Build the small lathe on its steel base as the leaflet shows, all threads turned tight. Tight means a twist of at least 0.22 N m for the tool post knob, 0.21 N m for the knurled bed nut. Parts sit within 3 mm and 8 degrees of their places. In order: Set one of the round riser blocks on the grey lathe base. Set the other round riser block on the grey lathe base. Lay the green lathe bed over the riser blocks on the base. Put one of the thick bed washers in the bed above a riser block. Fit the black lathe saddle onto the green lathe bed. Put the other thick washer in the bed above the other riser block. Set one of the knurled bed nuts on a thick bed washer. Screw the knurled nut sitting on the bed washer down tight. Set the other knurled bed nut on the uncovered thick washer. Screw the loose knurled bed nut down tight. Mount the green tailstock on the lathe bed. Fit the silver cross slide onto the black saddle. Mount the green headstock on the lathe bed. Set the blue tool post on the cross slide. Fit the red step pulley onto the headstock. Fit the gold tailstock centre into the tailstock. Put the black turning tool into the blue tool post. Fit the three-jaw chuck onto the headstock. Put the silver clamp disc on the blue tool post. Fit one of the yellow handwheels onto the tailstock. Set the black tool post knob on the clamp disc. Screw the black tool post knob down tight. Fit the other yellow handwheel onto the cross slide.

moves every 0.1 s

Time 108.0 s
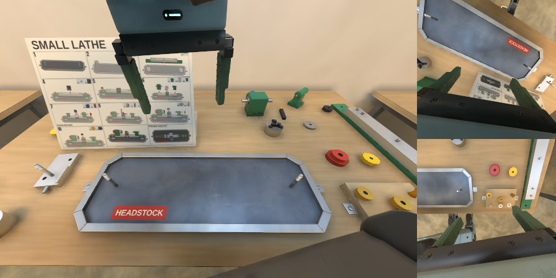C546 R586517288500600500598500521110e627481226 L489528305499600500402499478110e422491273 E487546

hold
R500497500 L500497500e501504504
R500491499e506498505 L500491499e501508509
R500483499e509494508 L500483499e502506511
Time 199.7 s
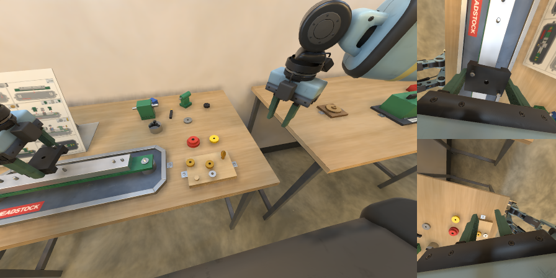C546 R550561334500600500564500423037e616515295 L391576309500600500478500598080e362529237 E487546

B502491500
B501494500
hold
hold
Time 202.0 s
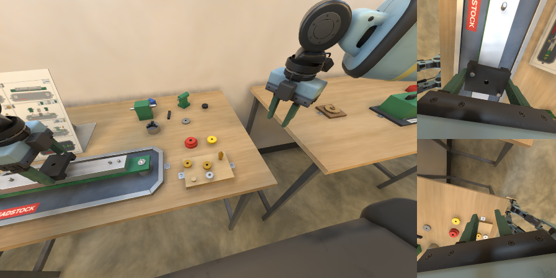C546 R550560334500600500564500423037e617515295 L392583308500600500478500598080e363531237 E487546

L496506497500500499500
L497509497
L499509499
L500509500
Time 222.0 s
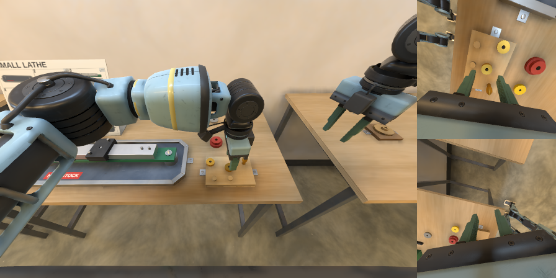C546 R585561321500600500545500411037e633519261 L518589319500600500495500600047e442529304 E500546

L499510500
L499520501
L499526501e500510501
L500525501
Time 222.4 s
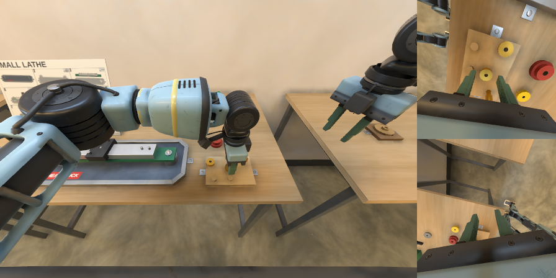C546 R585561320500600500545500411037e633519261 L517597319500600500495500600047e442531304 E500546

L500515500
L500506500
L500507500500500500460
L500507500500500501460
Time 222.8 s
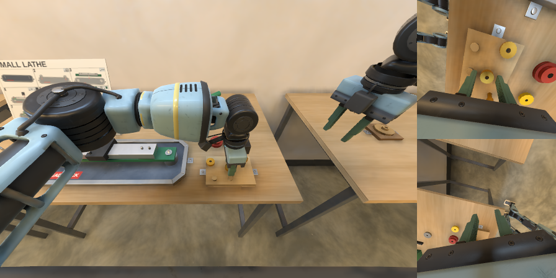C546 R585560321500600500545500411037e633519262 L517598318500600498496502600037e442533305 E500546

L500506502501499500460
L499506507502499500470
hold
L499505502
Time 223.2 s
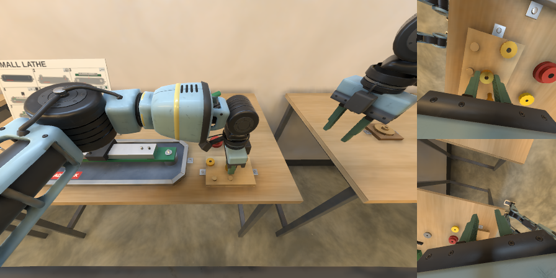C546 R585560321500600500545500411037e633519261 L517599318500600499495501600029e442533304 E500546

hold
hold
L499497502
L498488501500499500500
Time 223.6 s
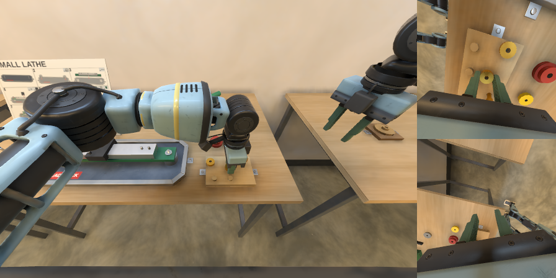C546 R585560320500600500545500411037e633519261 L517598318500600500495500600029e442533304 E500546

L492482499500494500500
L483482497500488500500
L470485494500478500500
L460487493500470500500e460488497
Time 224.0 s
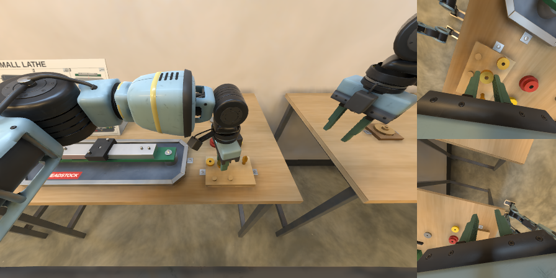C546 R585560320500600500545500411037e633519261 L508591317500600500471500596029e434529304 E500546

L454489492500466500500e455486494
L454491492499466500500e454488491
L454492492499466500500
L454493492499466500500
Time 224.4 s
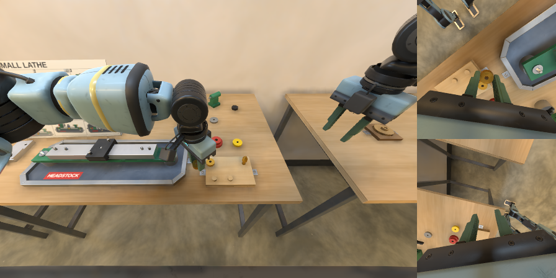C546 R585561321500600500545500411037e633519261 L488588314500600500428500570029e415524301 E500546

L453494491499465500500
L454493492500465500500
L454493492500466500500e458493479
L454494493499466500500e461494475
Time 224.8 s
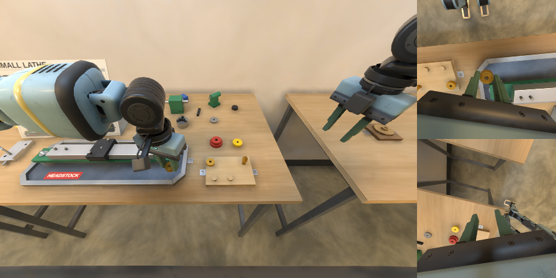C546 R585561321500600500545500411037e633519261 L468585310501600500403500526029e396523293 E500546

L454494494499465500500e461497473
L454495496499466501500e464498472
L454495497500466500500
L454495498500465500500
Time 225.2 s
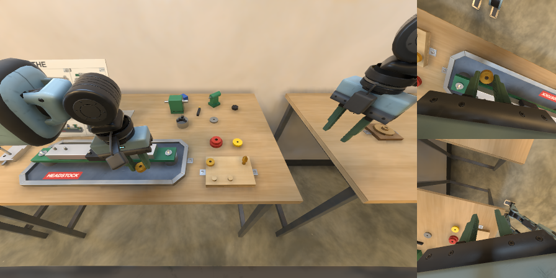C546 R585561321500600500545500411037e633519261 L451582309500600500402500481029e379521280 E500546

L454496500500466500500
L454496502499466500500
L454496504500466500500
L455497505500466500500
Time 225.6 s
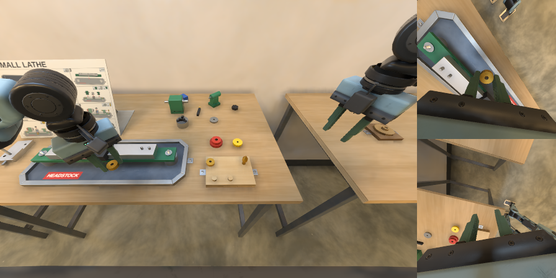C546 R585561321500600500545500411037e633519261 L432581309501600500424500435029e367524266 E500546

L454498506500466500500e484504472
L454498507500466501500
L454498509500466500500
L455498511500466500500
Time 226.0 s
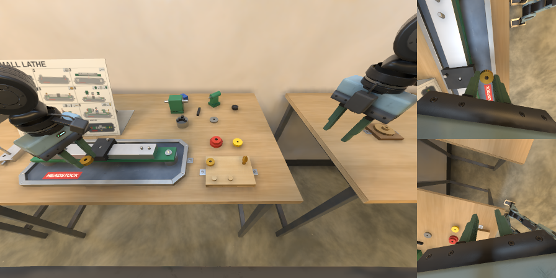C546 R585560320500600500545500411037e633519261 L410580313501600500471500404029e361527254 E500546

L454499512500466500500
L455499513500466500500
L455500514500466500500
L455500514500467500500e498501493
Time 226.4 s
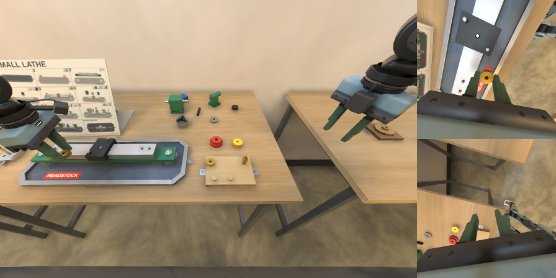C546 R585560320500600500545500411037e633519261 L390579319500600500522500402029e358529249 E500546

L454501514500466500500e499498496
L455500515500466500500
L455501515500467500500
L455503514500467500500
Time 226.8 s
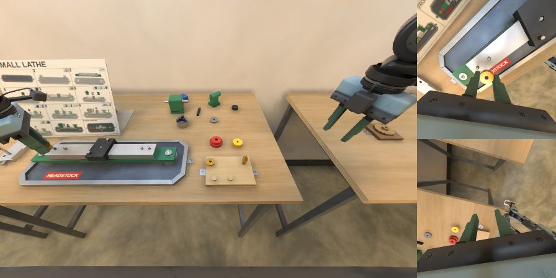C546 R585561321500600500545500411037e633519261 L370580325501600500566499425029e358529249 E500546

L457505513500468501500
L461507512500471501500
L472511509500479500500
L484513506500487500500
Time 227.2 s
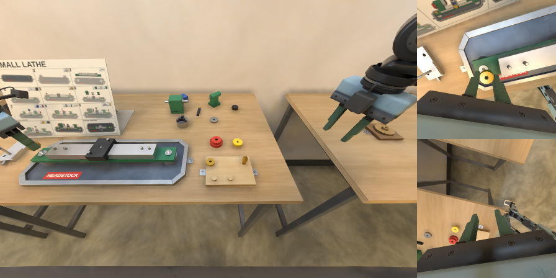C546 R585561321500600500545500411037e633519261 L356584329501600500589499455029e359530252 E500546

L493509503
L498504501
hold
hold
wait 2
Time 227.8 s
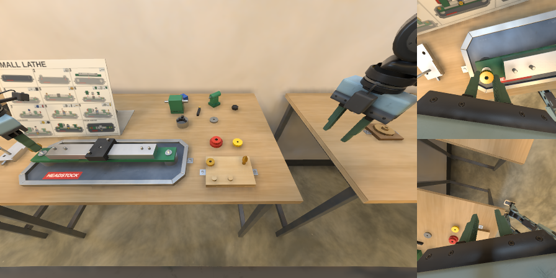C546 R585561321500600500545500411037e633519261 L355586330500600500590500457029e359531253 E500546

hold
L500504499
L500507498
L499509498
L499509499
